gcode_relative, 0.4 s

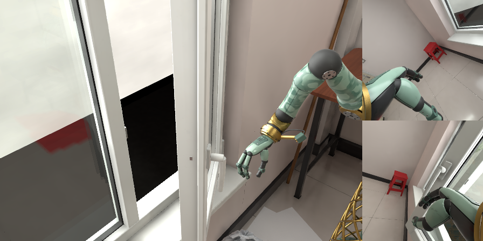R 351 -339 818, 35 20 -91, 85 -48 22, 28, tips 13 22 103, 18 60 105, 3 64 104. L 360 -14 975, 0 0 -100, -100 0 0, 81, tips 13 10 103, 18 -89 104, 3 -89 105. Camera 975 -17 1474, -59 -58 -56, -68 73 -3

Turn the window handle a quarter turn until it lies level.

T1 G91 G1 X32.2 Y6.6 Z-18.3 A8.0 B-7.0 C-12.5 S42.7
T1 M100 (thumb) -0.4 -12.7 2.6
T1 M100 (index) 0.0 8.1 1.7
T1 M100 (middle) 0.0 3.8 1.3
